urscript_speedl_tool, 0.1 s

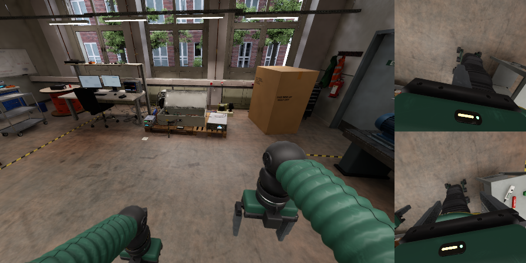R 170 448 224, 0 100 0, 99 0 -10, 110. L -165 633 210, 0 100 0, 99 0 -11, 0. Base. Head 6 29. Camera 1816, 0 49 87, 100 0 0

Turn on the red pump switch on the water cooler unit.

speedl(in_tool([0.000, 0.000, 0.000, 0.00, 0.00, 0.00]), a=5) # right
rq_move(0) # right
speedl(in_tool([0.000, 0.000, 0.000, 0.00, 0.00, 0.00]), a=5) # left
rq_move(255) # left
set_base([0.123, 0.000, 0.00])
set_head([0.00, 0.00])
